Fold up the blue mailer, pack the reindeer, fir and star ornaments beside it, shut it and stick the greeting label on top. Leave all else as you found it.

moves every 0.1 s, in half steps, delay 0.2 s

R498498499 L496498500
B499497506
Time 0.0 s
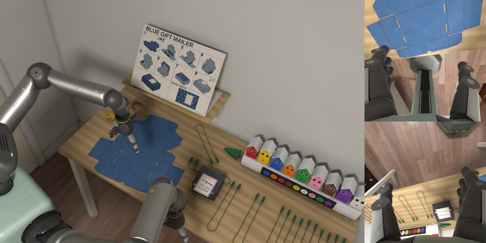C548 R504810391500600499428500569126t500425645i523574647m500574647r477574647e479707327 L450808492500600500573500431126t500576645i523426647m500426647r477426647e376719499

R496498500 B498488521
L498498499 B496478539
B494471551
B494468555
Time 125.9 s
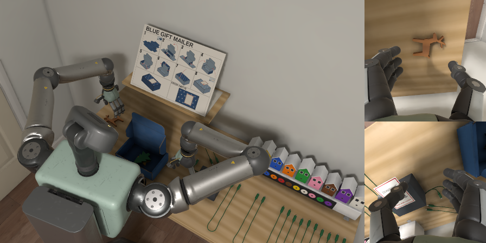C548 R515832471494600503439494579068t500456645i523542646m500542646r477542647e569738420 L420840573500600501428500570092t500556645i523446647m500446647r477446647e370744521

hold
L496500498
R499498497 L496500498
hold
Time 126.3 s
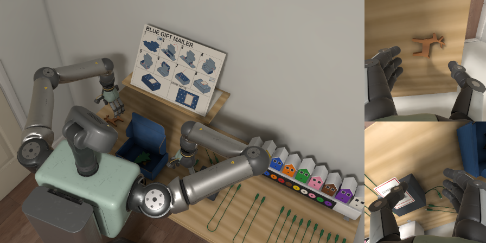C548 R515832471494600503439494579068t500456645i523542646m500542646r477542647e569738420 L420840573500600501428500570092t500556645i523446647m500446647r477446647e370744521

hold
L505534498500506500500t500499500i500501500m500501500r500501500
L511570501500512500500
L511580501500512500500
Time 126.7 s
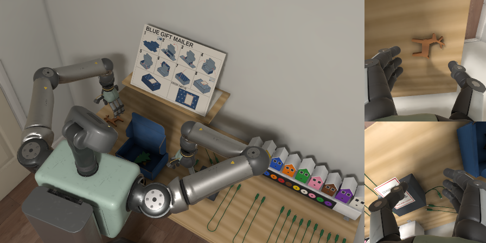C548 R515832471494600503439494579068t500456645i523542646m500542646r477542647e569738420 L419840573500600501428500570092t500556645i523446647m500446647r477446647e370744521

L507570499500508500500
L503552499
L501538498501502498500
L499528497
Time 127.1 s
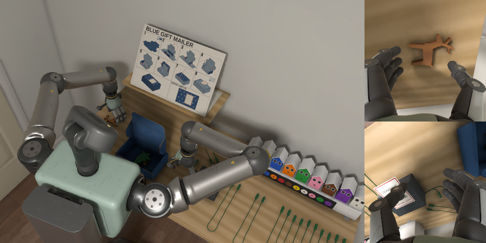C548 R515832471494600503439494579068t500456645i523542646m500542646r477542647e569738420 L421856573500600500434500575090t500555645i523447647m500447647r477447647e374753523

L498522499
L498512499
hold
Lm500501500
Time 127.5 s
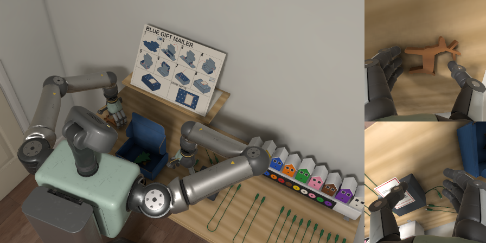C548 R515832471494600503439494579068t500456645i523542646m500542646r477542647e569738420 L421862573501600500435501576090t500555645i523446646m500446647r477447647e375757523

hold
Lt500499501i500503501m500502500
L498506499t500495500i500505500m500505500r500504499
L498500499r500504500
Lt500498500i500502500m500501500r500500499
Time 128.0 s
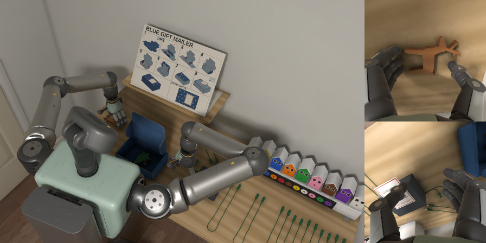C548 R515832471494600503439494579068t500456645i523542646m500542646r477542647e569738420 L421862573501600500435501576090t500555645i523447646m500447647r477447647e376757523

L497498497t500492501i500504501m500504501r500502501
Lt500487501i500507501m500507501r500505501
Lt500486500i500508500m500507500r500507500
L499500497t500488500i500507500m500506500r500506500
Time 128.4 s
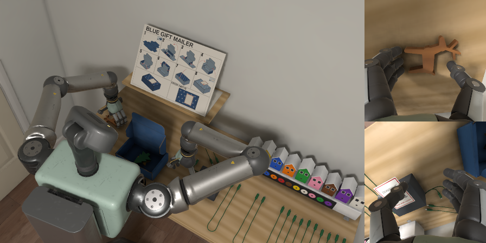C548 R515832471494600503439494579068t500456645i523542646m500542646r477542647e569738420 L422862574501600500435500576085t500552645i523449646m500450647r477450646e375757523

Lt500490499i500506500m500506500r500505500
Lt500492499i500506500m500506500r500505500
Lt500489498i500510499m500510499r500509499
Lt500489498i500511499m500511499r500510499
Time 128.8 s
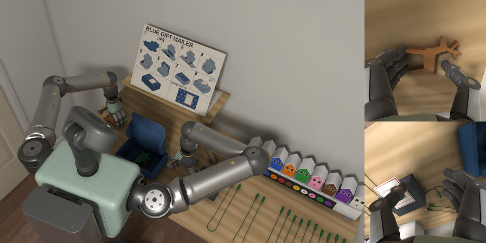C548 R515832471494600503439494579068t500456645i523542646m500542646r477542647e569738420 L421862573501600500435500576067t500541645i523456647m500456647r477456647e375757523

Lt500490498i500511499m500510499r500510499
Lt500490498i500510499m500509499r500509499
Li500510499m500507499r500509499
Lt500490498i500510499r500509499
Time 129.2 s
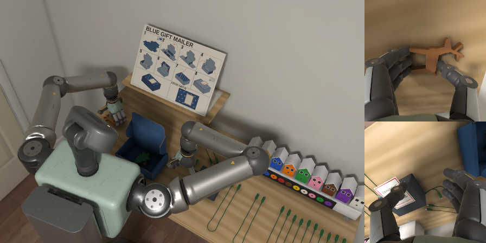C548 R515832471494600503439494579068t500456645i523542646m500542646r477542647e569738420 L422862573501600500435501576046t500531644i523464646m500467646r477464646e375757523

Lm500504500r500509499
Lt500489498r500509499
Li500510499
hold
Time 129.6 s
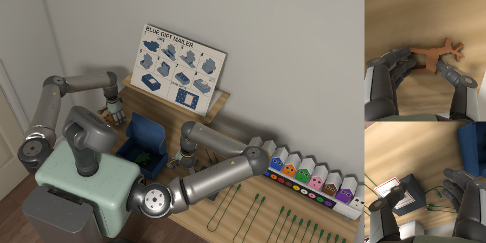C548 R515832471494600503439494579068t500456645i523542646m500542646r477542647e569738420 L422862573501600500435501576039t500530644i523465646m500474645r477465646e375757523

hold
L498480499
L498458499t500490498i500509499m500502500r500510499
L499430497t500492499i500507500m500505500r500508500e497456497
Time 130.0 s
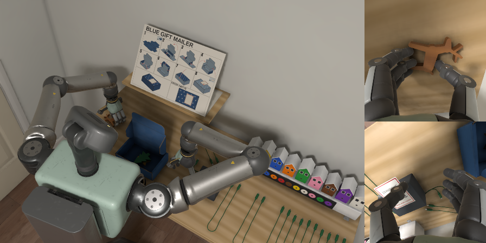C548 R515832471494600503439494579068t500456645i523542646m500542646r477542647e569738420 L421862573501600500435500576032t500525643i523472645m500475645r477470646e375757523

L498418495i500506500
L497422497t500494499i500505500m500505499r500506499
L499442497t500494499i500505499m500505499r500506499
L501472498t500495499i500505499m500505499
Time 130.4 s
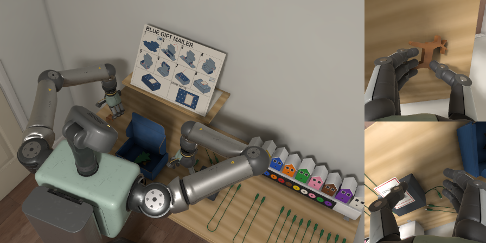C548 R515832471494600503439494579068t500456645i523542646m500542646r477542647e569738420 L421847573501600501435500576019t500517642i523480645m500479645r477479646e373748522

Lt500496500i500504500m500505500r500504500
L499500497t500508504i500496502m500496502r500496502
Lt500505504i500498502m500498502r500499502
Lt500502503i500502501m500502501r500502501
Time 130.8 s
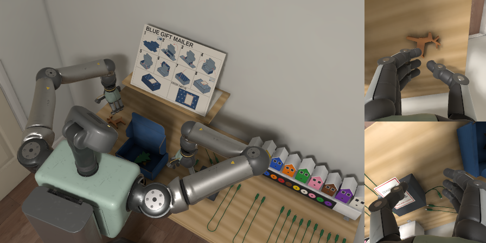C548 R515832471494600503439494579068t500456645i523542646m500542646r477542647e569738420 L421842573501600500435500576009t500512641i523485645m500485645r477484645e372744522

hold
Lt500496500i500504500m500504500r500505500
Lt500496500i500504500m500504500r500504500
Li500504500m500504500r500504500
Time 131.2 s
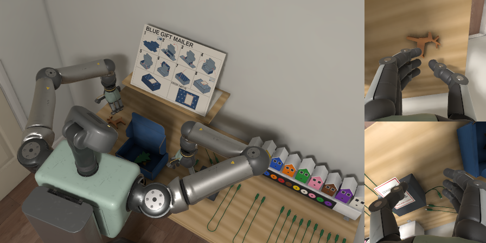C548 R515832471494600503439494579068t500456645i523542646m500542646r477542647e569738420 L421842573501600500435500576013t500515645i523485646m500485646r477484646e372744522

Lt500499500i500499500m500499500r500501500
Lt500495498i500502499m500502499r500503499
Lt500501501i500496501m500496501r500497501
Lt500526507i500477506m500477506r500476506
Lt500550506i500448503m500448503r500447503
Lt500553502i500446499m500446499r500446499
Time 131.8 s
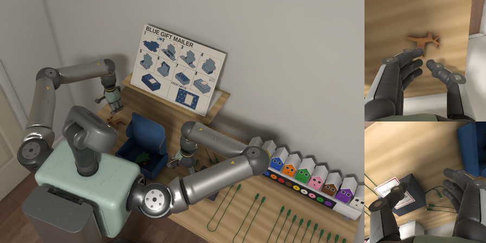C548 R515832471494600503439494579068t500456645i523542646m500542646r477542647e569738420 L421842573501600500435500576006t500511644i523488646m500488646r477488646e372744522

Lt500543496i500461495m500461495r500462495
Lt500526494i500480495m500480495r500481495
Lt500516495r500491498
Lt500510496i500497499r500496499
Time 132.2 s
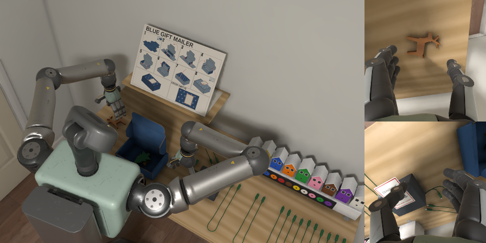C548 R515832471494600503439494579068t500456645i523542646m500542646r477542647e569738420 L421842573501600500435500576108t500560650i523434649m500434649r477435649e372744522

hold
L501502498500488500500t500499499i500503500m500503500r500503500
L503508495500466500500t500494500i500507500m500507500r500507500
L505512494500448500500t500490500i500510500m500510500r500509500
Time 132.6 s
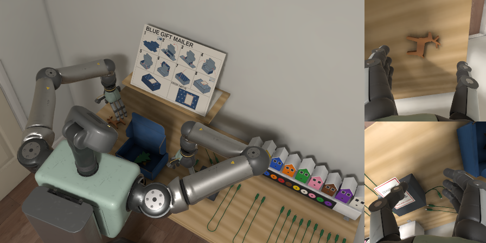C548 R515832471494600503439494579068t500456645i523542646m500542646r477542647e569738420 L421842573501600500435500576126t500575645i523426647m500426647r477426647e372744522

L505516494500438500500t500489499i500510499m500510499r500510499
L505516494500438500500t500491499i500510499m500510499r500510499
L506516492498436499500t500493500i500510500m500511500r500510500
L506516492498436499500t500494500i500505500m500505500r500510500
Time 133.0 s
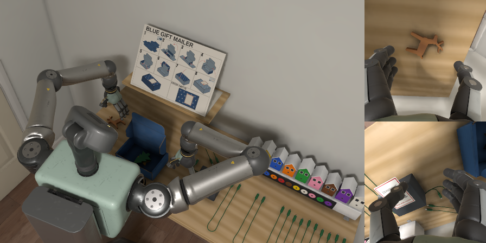C548 R515832471494600503439494579068t500456645i523542646m500542646r477542647e569738420 L423844573500600500413500549112t500566646i523437647m500437647r477436647e372748522

L506516492500436500500t500494500i500506500m500506500r500505500e510518502
L506516492500436500500t500493499i500505500m500504500r500504500e513506501
L506516492500436500500t500502500i500502500m500502500r500501500e508506502
L506516492500436500500t500497500i500504500m500505500r500505500e505516503
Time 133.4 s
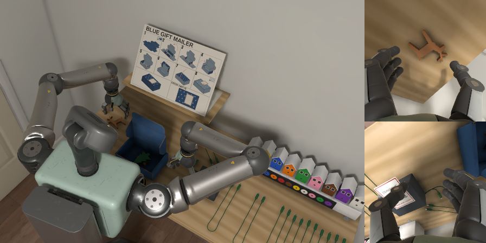C548 R515832471494600503439494579068t500456645i523542646m500542646r477542647e569738420 L424848571500600500400500502095t500558646i523446646m500446646r477448647e372753523

L504516491498434499500t500501500i500501500m500502500r500501500e508512502
L505520494498442499500t500495499m500501500e510510502
L504528495500454500500t500496500i500502500m500501500r500501500e514516502
L502534496500470500500t500491500i500505500m500504500r500504500e512526503
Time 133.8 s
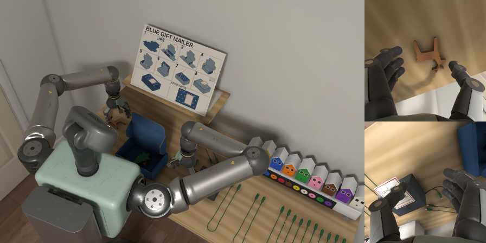C548 R515832471494600503439494579068t500456645i523542646m500542646r477542647e569738420 L426852570500600500411500455088t500556645i523450646m500450646r477451647e373754523

L499534497500486500500t500498500i500500501m500499500r500499500e513524501
L499532497i500498500
L500528500r500498500
L499520497m500499500
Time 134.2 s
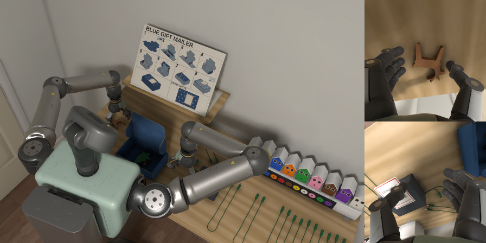C548 R515832471494600503439494579068t500456645i523542646m500542646r477542647e569738420 L426860569500600500424500435081t500550645i523452647m500452646r477452647e375759523

L497512497r500499500
hold
hold
L497504497t500496500i500504500m500504500r500504500
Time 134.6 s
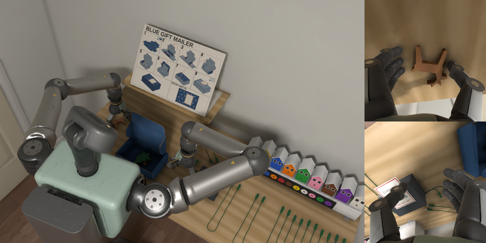C548 R515832471494600503439494579068t500456645i523542646m500542646r477542647e569738420 L427862569500600500424500434084t500552645i523450646m500450646r477451646e376760523

L497498497t500494500i500506500m500505500r500505500
hold
Li500506500m500506500r500506500
L497498497i500505500m500506500r500506500
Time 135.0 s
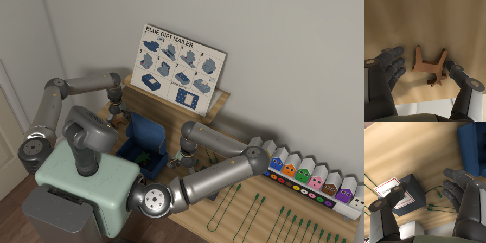C548 R515832471494600503439494579068t500456645i523542646m500542646r477542647e569738420 L427862569500600500424500435079t500549645i523454646m500453646r477453646e376760523

Li500504500
Lt500497500
Lt500497500
L497496497t500495500
Lt500495500i500503500m500503500r500503500
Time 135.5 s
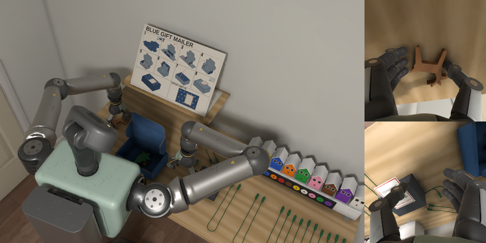C548 R515832471494600503439494579068t500456645i523542646m500542646r477542647e569738420 L426862569500600500424500435070t500546645i523459646m500459646r477458646e376760523

Lt500490500i500506500m500506500r500506500
L498498499t500487499i500507500m500508500r500508500
Lt500501500i500498500m500499500r500499500
Li500496500
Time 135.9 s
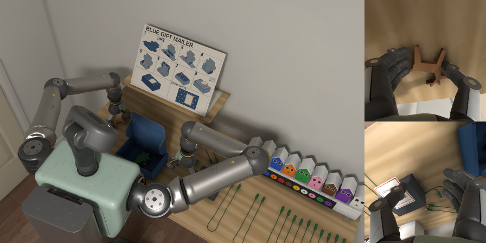C548 R515832471494600503439494579068t500456645i523542646m500542646r477542647e569738420 L426862569500600500424500435060t500539645i523463646m500462646r477462646e375760523

Lt500506500r500498500
Lt500501500i500504500m500504500r500500501
Lr500500501
Lt500499500r500501500
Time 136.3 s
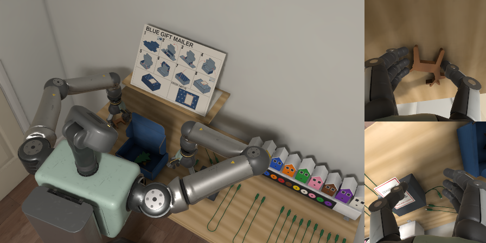C548 R515832471494600503439494579068t500456645i523542646m500542646r477542647e569738420 L426862569500600500424500435063t500541645i523461646m500461646r477460646e375760523

Li500505500m500505500r500500499
Li500505500m500505500
Li500505500m500505500
Li500505500m500505500
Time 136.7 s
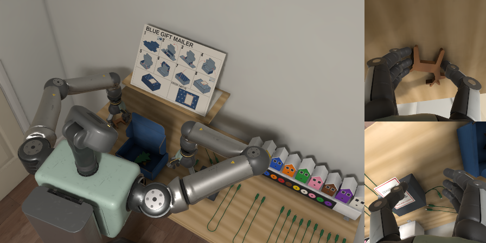C548 R515832471494600503439494579068t500456645i523542646m500542646r477542647e569738420 L426862569500600500424500435057t500541645i523466646m500466646r477460647e375760523

Li500505500m500505500
Li500505500m500505500
Li500505500m500505500
Li500505500m500499500
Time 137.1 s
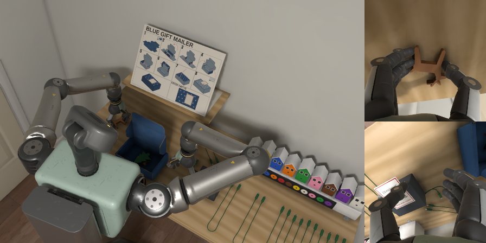C548 R515832471494600503439494579068t500456645i523542646m500542646r477542647e569738420 L426862569500600500424500435051t500541645i523472647m500472647r477460646e375760523

Lt500495500i500501500m500501500r500502501
Lt500490499i500502499m500503499r500505500
Lt500485498i500505499m500507499r500507500
Li500507498m500507498
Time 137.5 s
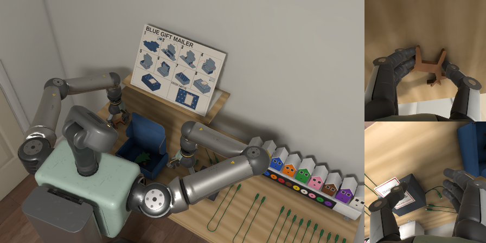C548 R515832471494600503439494579068t500456645i523542646m500542646r477542647e569738420 L426862569500600500424500435050t500541645i523474647m500473647r477461647e375760523

Lt500486498i500509498m500509498r500506499
Lm500510498
hold
Li500509498
L499492497
L499474497
L499452497
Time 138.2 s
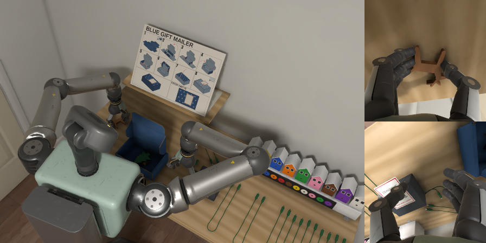C548 R515832471494600503439494579068t500456645i523542646m500542646r477542647e569738420 L426862569500600500424500435047t500539645i523474647m500474647r477464646e375760523

L499428497
L497418497e497450497
L497426497e503442495
L497446497e507454494
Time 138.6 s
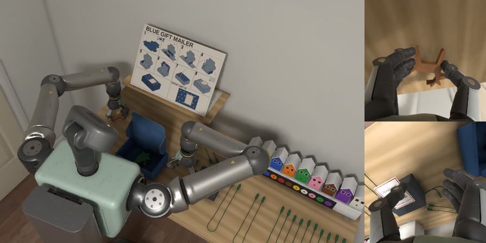C548 R515832471494600503439494579068t500456645i523542646m500542646r477542647e569738420 L426850569500600500424500435047t500539645i523474647m500474647r477464646e373755523

L499472497e508478497
hold
hold
hold
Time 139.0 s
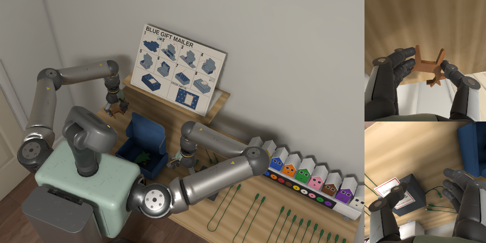C548 R515832471494600503439494579068t500456645i523542646m500542646r477542647e569738420 L426841569500600500424500435047t500539645i523474647m500474647r477464646e373745522

L486496458500516500500
L474494418500532500500
L468494393500542500500
L466494383500548500500e425484481
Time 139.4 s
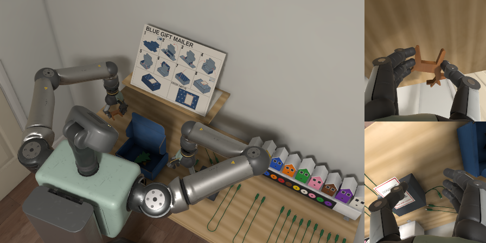C548 R515832471494600503439494579068t500456645i523542646m500542646r477542647e569738420 L424841564500600500419500441047t500539645i523474647m500474647r477464646e370745521

L465494380500550500500e435482479
L468494379498548499500
L475496378497548501500
L487494381497546501500
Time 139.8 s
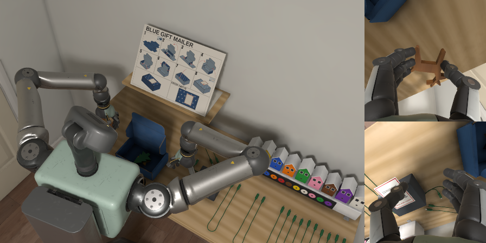C548 R515832471494600503439494579068t500456645i523542646m500542646r477542647e569738420 L417839539500600501404501473047t500539645i523474647m500474647r477464646e353742517

L524494392499538502500e523488506
L561494407499528502500e571484522
L586496419499522502500e599486528
L598498431497516501500e614490524
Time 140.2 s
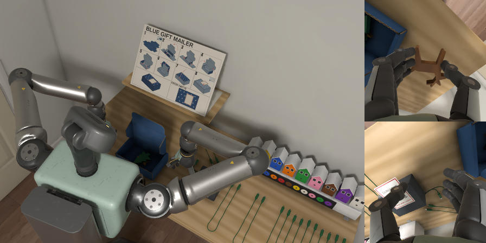C548 R515832471494600503439494579068t500456645i523542646m500542646r477542647e569738420 L419838515500600501400500504047t500539645i523474647m500474647r477464646e348740515

L600498441498512499500e622480513
L598498451498510499500e621472501
L590504473500508500500e605484496
L580510498
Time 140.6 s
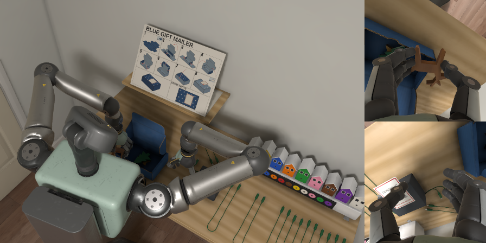C548 R515832471494600503439494579068t500456645i523542646m500542646r477542647e569738420 L441838501500600500401500516047t500539645i523474647m500474647r477464646e373737520

L574512512
L569514519
L560528517
L547542513
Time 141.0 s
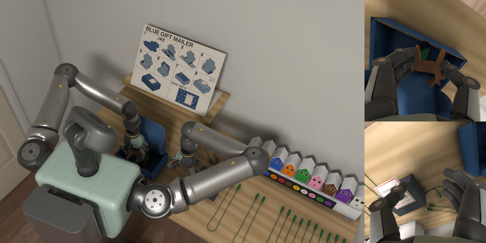C548 R515832471494600503439494579068t500456645i523542646m500542646r477542647e569738420 L459840500500600500402500518047t500539645i523474647m500474647r477464646e393736519

L526550510
L508550506
L498542504
L498532499
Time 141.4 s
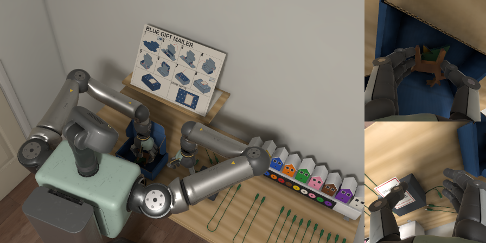C548 R516832471494600503439494579068t500456645i523542646m500542646r477542647e569738420 L468850503499600499402499518047t500539645i523474647m500474647r477464646e403742518

L498516499
hold
hold
hold
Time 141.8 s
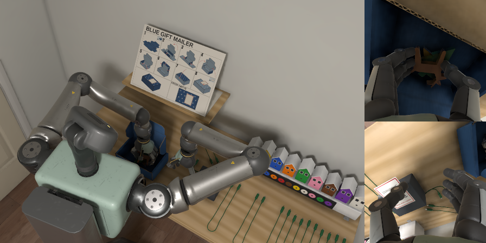C548 R515832471494600503439494579068t500456645i523542646m500542646r477542647e569738420 L468855503500600500402500518047t500539645i523474647m500474647r477464646e405747519

Lt500489499i500507499m500506499r500503500
Lt500496500i500502500m500502500r500501500
Lt500501500i500499500m500499500r500499500
hold
Lt500501500i500499500m500499500r500499500
L496504498t500501500i500499500m500499500r500499500
Lt500503500i500497500m500497500r500497500
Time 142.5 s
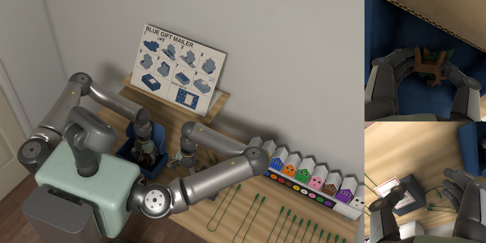C548 R515832471494600503439494579068t500456645i523542646m500542646r477542647e569738420 L468855503500600500402500518050t500540645i523473647m500473647r477463646e405747519

Lt500507500i500492500m500492500r500494500
Li500489500m500489500
Lt500507501i500489500m500489500r500497501
Li500493500r500500501
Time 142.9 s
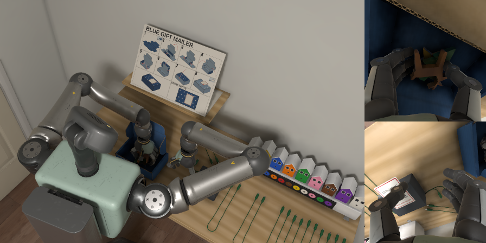C548 R515832471494600503439494579068t500456645i523542646m500542646r477542647e569738420 L468856503499600500402499518056t500543645i523470647m500470647r477460646e405747519

Lt500503500r500502500
hold
hold
Lt500499500
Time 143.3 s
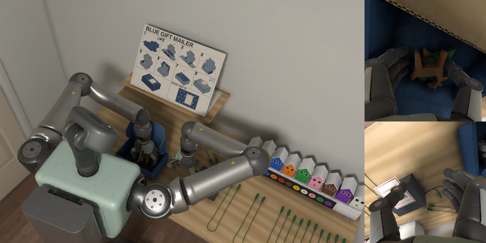C548 R515832471494600503439494579068t500456645i523542646m500542646r477542647e569738420 L468856503500600500402500518072t500549645i523460647m500459647r477458647e405747519

hold
Lt500498500
hold
Lt500498500
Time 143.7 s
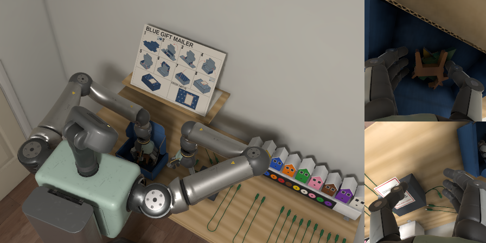C548 R515832471494600503439494579068t500456645i523542646m500542646r477542647e569738420 L468856503500600500402500518072t500549645i523459647m500459647r477459646e405747519

Lt500498500
hold
Lt500498500
hold
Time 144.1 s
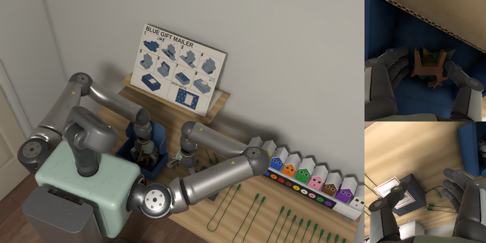C548 R515832471494600503439494579068t500456645i523542646m500542646r477542647e569738420 L468856503500600500402500518071t500548645i523459647m500459647r477459646e405747519

hold
Lt500498501
hold
hold
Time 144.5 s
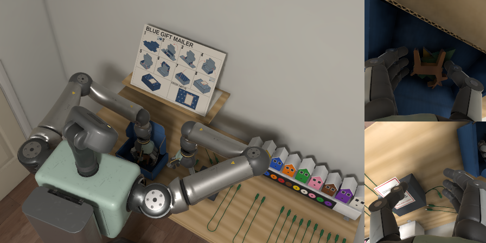C548 R515832471494600503439494579068t500456645i523542646m500542646r477542647e569738420 L468856503500600500402500518071t500547645i523459647m500459647r477459646e405747519

Lt500498500
hold
hold
hold
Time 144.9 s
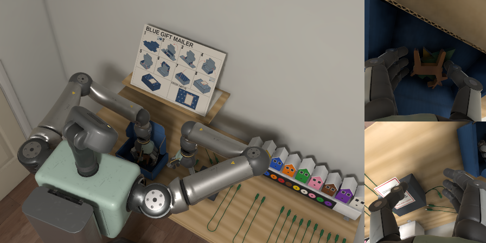C548 R515832471494600503439494579068t500456645i523542646m500542646r477542647e569738420 L468856503500600500402500518070t500547645i523459647m500459647r477459646e405747519

hold
L498474499t500503500i500496500m500496500r500496500
L493446497501504498500t500508500i500492500m500492500r500492500
L466428484501520498500t500509500i500491500m500491500r500491500
